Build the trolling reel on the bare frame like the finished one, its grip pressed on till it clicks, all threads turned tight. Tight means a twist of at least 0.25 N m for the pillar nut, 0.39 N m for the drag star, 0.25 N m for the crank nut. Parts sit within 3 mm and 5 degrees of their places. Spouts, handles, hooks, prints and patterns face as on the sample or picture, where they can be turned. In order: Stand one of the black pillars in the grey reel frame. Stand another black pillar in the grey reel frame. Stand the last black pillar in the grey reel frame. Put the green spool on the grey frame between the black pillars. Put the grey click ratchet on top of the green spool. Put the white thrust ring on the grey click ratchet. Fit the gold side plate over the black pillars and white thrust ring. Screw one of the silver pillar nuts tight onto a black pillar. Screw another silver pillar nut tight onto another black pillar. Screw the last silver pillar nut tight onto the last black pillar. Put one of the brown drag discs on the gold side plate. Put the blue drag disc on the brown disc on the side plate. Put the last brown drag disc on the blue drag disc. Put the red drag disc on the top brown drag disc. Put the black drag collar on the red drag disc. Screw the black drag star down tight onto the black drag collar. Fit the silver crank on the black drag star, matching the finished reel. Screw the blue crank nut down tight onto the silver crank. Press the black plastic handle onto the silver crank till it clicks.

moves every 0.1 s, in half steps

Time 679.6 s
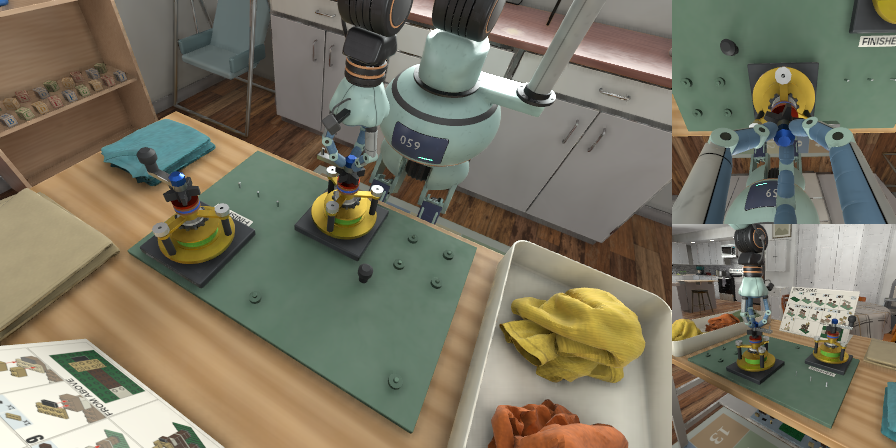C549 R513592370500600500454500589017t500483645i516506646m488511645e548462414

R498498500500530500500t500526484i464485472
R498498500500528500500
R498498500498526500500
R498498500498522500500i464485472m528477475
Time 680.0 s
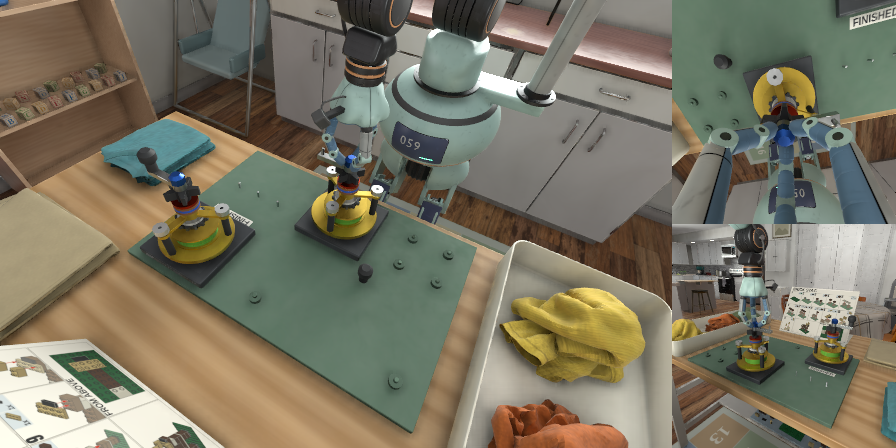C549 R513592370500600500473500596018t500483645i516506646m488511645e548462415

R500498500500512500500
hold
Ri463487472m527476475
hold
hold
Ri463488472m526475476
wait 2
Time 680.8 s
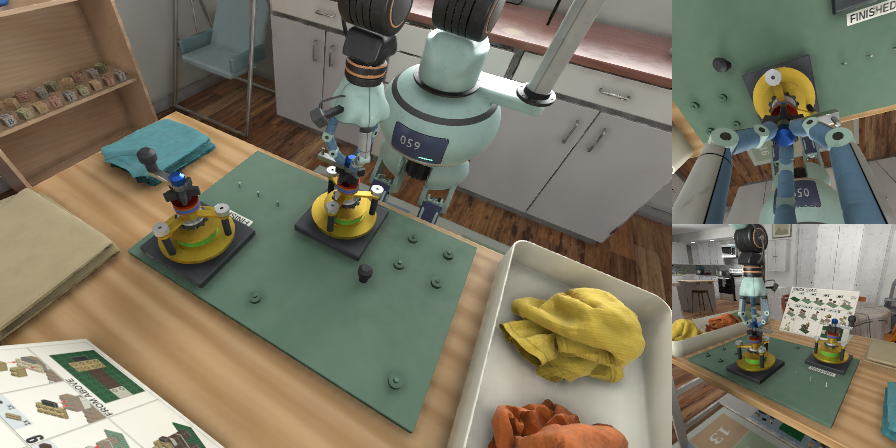C549 R513592370500600500476500597018t500483645i516506646m488511645e548462415

R498498500500510500500
R498498500500518500500t501526484i462489471
R498498500500514500500t501526484m525474475
hold
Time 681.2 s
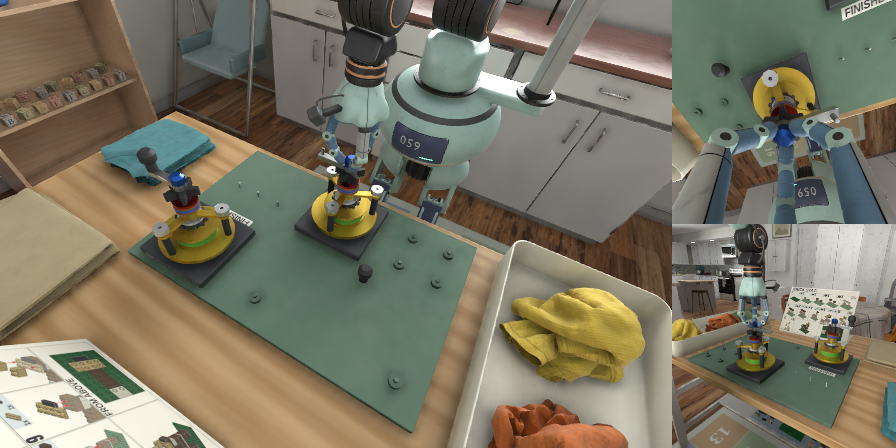C549 R513592370500600500483500599018t500483645i516506646m487511645e548462415

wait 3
Rt500514493i479492488m516487490
Rt500500501i499500500m501500500
Rt500498500i502501500m498501500
R498500500t500496500i503502500m496501500
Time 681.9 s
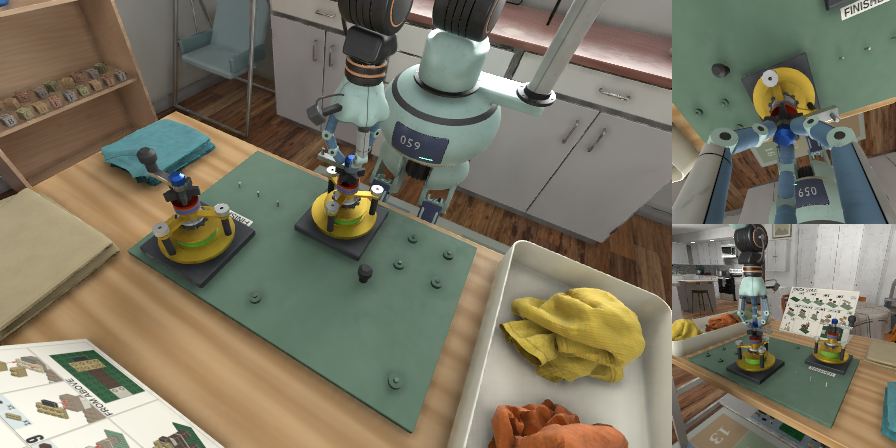C549 R513592370500600500484500599022t500481646i518507646m486513646e548462415

Rt500494500i505505500m494501500
Rt500493500i505506500m492501500
Rt500496501i503505501m493500501
Rm496500501
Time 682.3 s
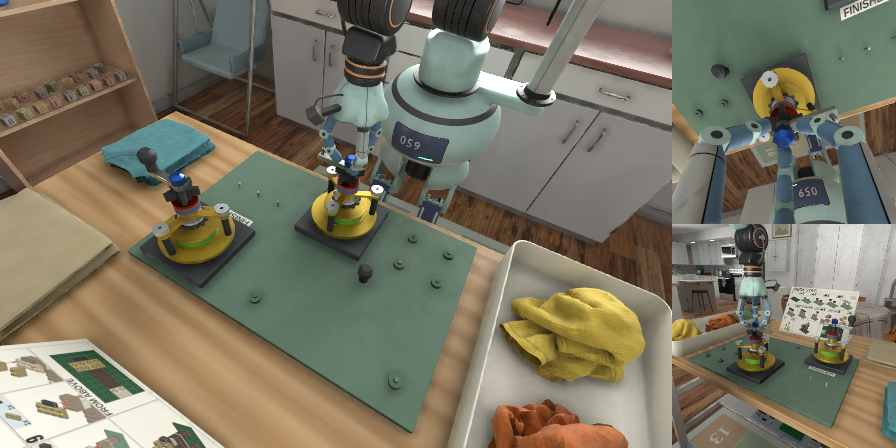C549 R513592370500600500484500599035t500475646i522512646m478513646e548462415

Ri500501500
hold
hold
Rt500499500
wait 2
R500492500
R500480500
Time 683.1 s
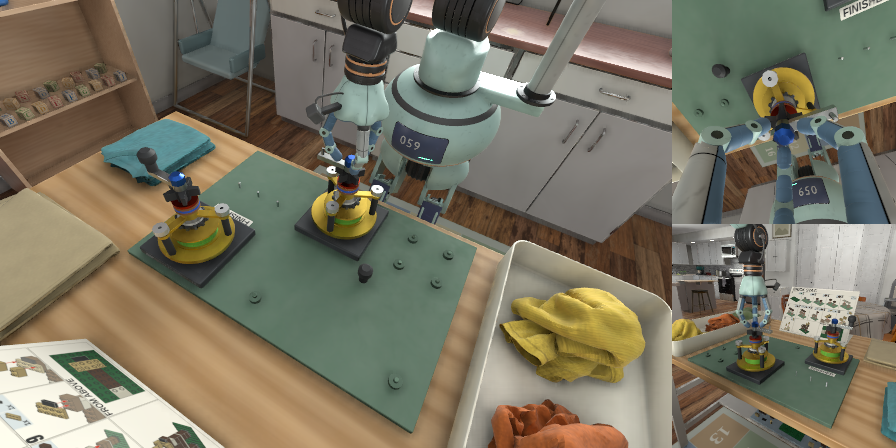C549 R513591370500600500484500599036t500474647i522513646m478513647e548462415

R500466498
R503454495
R508462475
R513486450
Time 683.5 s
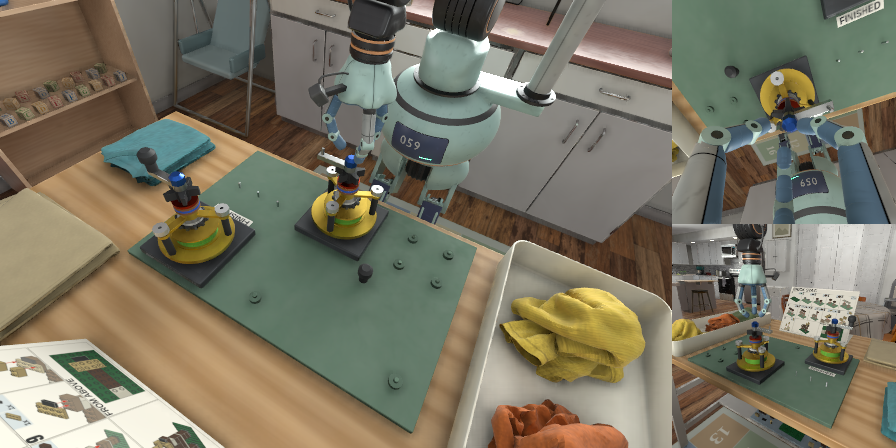C549 R514583367500600500484500599036t500474647i522513646m478513647e551460418

R519512426t500497500i503502500m497501500
R522532413
R522546411
R523556415m499501500
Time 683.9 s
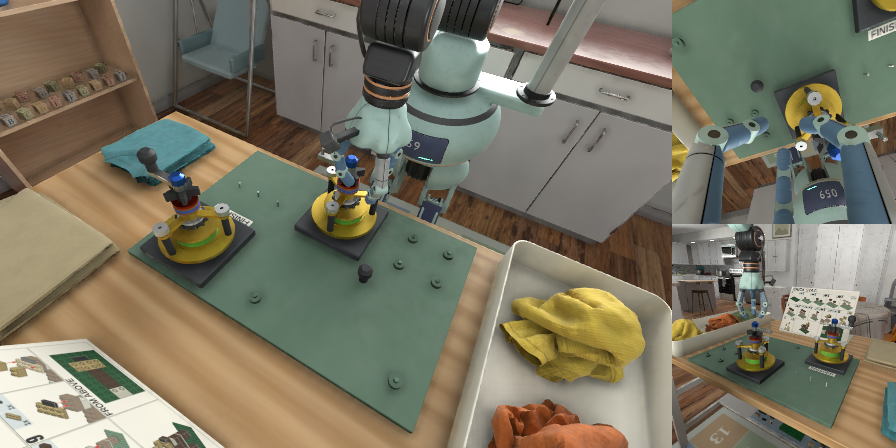C549 R519591348500600501484499599042t500471647i525514646m475514647e549466406

R522570421498502500500
R517580434
R513588452498500500500
R507588471
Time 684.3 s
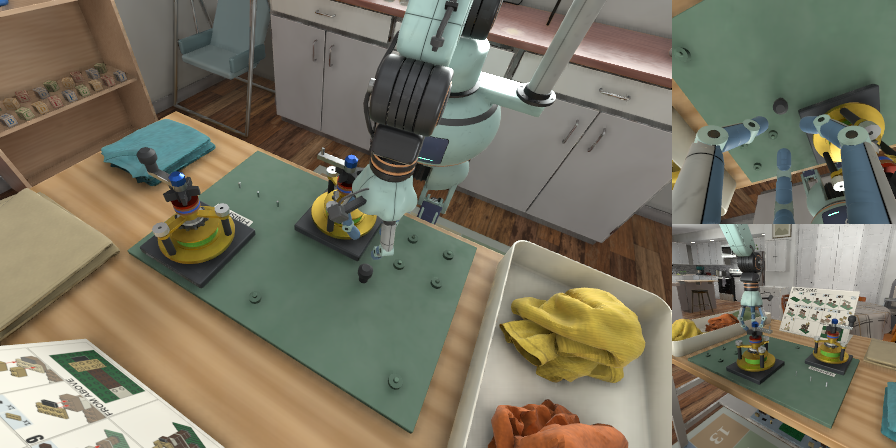C549 R522608335500600501484499599042t500471647i525514646m475514647e545479390

R503574486
R501550496
R500526500
hold
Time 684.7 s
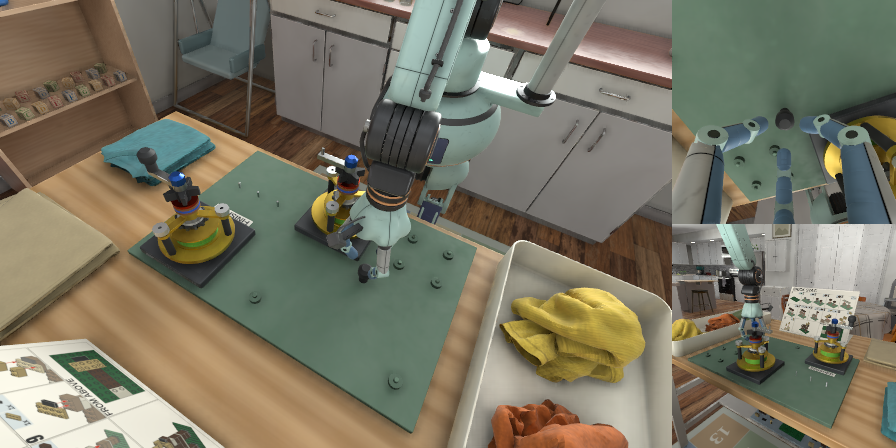C549 R523618334500600500484500599042t500471647i525514646m475514647e543486384

R500502502
hold
hold
hold
R500508500
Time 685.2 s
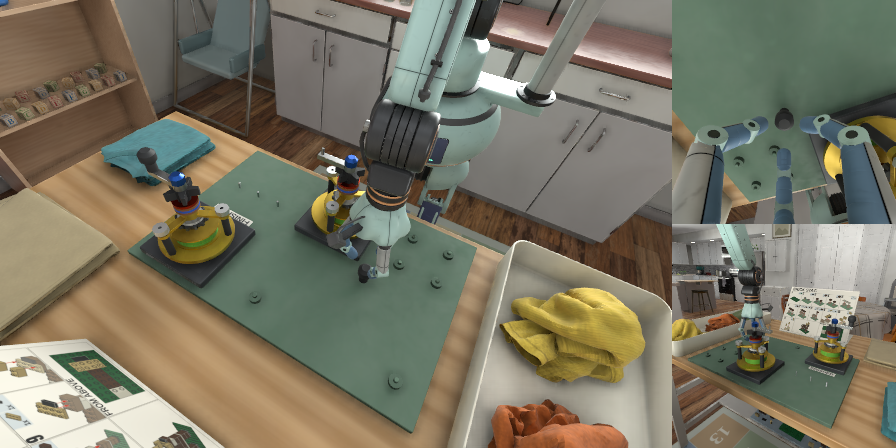C549 R523618334500600500484500599042t500471647i525514646m475514647e543486384

R502518500
R502532500
R502538500t500505500i496498500m504497500
R500532502
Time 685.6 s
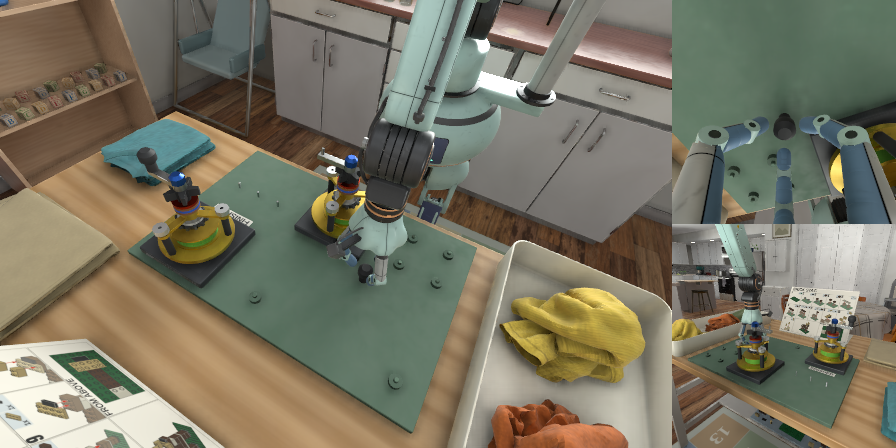C549 R523625334500600500484500599039t500473647i524514646m476514647e542490381

R500520500t500505500m504497500
R500512502t500505500i496498500m505498500
R500504500t500505500i496498500m505498500
Rt500505500i496498500m505498500
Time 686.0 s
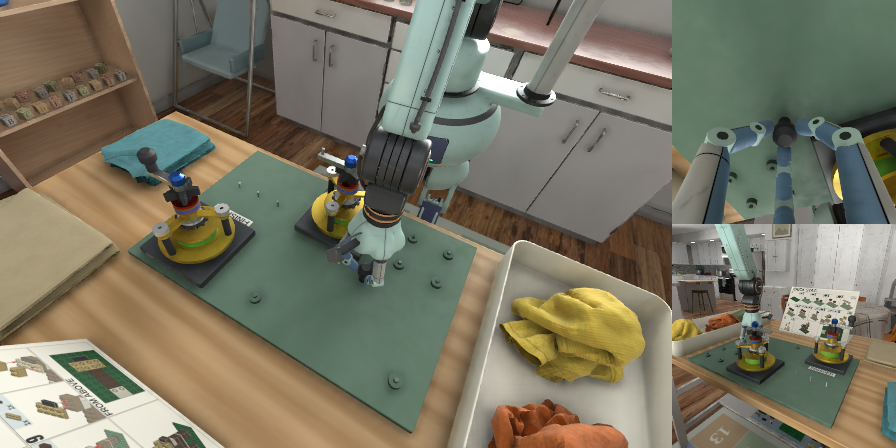C549 R523627335500600500484500599027t500479647i519512646m482511647e541492380

Rt500505500i496498500m505497500
Rt500501500i501500500m505497500
Rt500505498i494496498m506496497
Rt500510495i488492494m512493493
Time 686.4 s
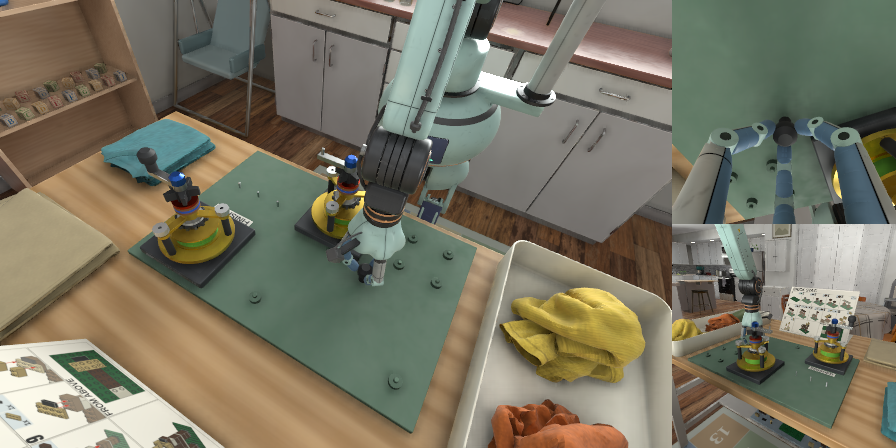C549 R523627335500600500484500599024t500481647i519511647m484510647e541492380

hold
R500498500m510494494
R500488500i488494494
R500474500
